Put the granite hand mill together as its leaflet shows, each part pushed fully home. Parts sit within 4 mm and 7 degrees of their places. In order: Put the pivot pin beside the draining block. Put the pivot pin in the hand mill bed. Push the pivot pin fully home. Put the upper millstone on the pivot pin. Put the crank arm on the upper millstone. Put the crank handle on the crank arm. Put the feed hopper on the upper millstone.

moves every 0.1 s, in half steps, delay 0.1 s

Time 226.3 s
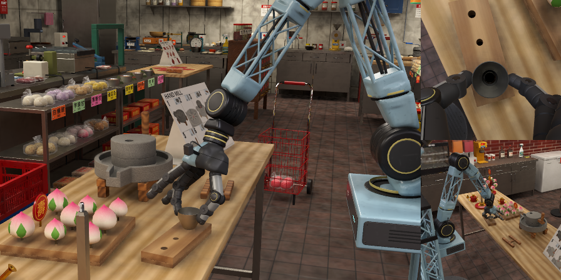C513 R489616561469589467424498565053t500460676i530614665m500536678r470612667e581462588

R502498499i500492505r500492505
R502484499i500492505r500492505
R501468502i500492505r500493504
R494454511i500492505
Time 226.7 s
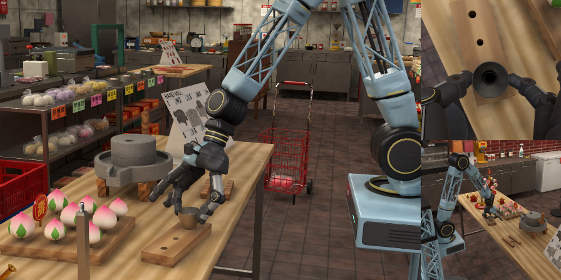C513 R489614561469589467424498565053t500460676i530605672m500536678r470603673e584461587

R486446523500502500500
R472442547500506500500
R463440566500510500500i500499500r500498501
R452442581500512500500
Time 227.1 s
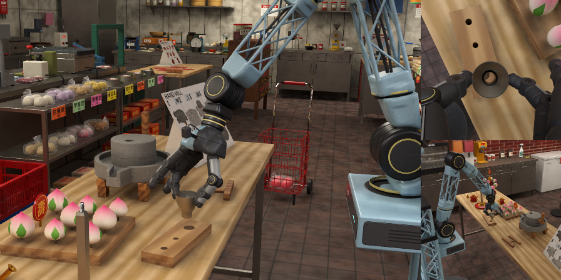C513 R487604566468589467426498567053t500460676i530598675m500536678r470600674e589459587

R449444585500510500500
R449446585500510500500i500498501r500498500
R448448587501512502500
R448450587501512502500i500497501r500498501
